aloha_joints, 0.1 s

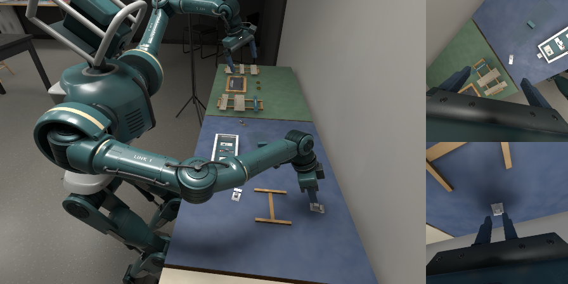R joints 82 11 -80 50 -119 75 46, 689 -117 62, 40 -6 -91, 11 99 -2, 24. L joints -10 131 24 105 -64 75 -21, 446 360 304, 33 11 -94, -71 -63 -32, 110. Torso joints 317. Base. Camera 433 -629 645, -9 78 -62, 99 12 0
[-0.175, 2.279, 0.421, 1.834, -1.117, 1.306, -0.359, 1.00, 1.427, 0.199, -1.398, 0.866, -2.081, 1.303, 0.802, 0.22, 0.317, 0.000, 0.000, 0.000]

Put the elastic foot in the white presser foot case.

[-0.175, 2.279, 0.422, 1.833, -1.116, 1.306, -0.359, 1.00, 1.422, 0.186, -1.401, 0.840, -2.084, 1.292, 0.802, 0.22, 0.317, 0.000, 0.000, 0.000]
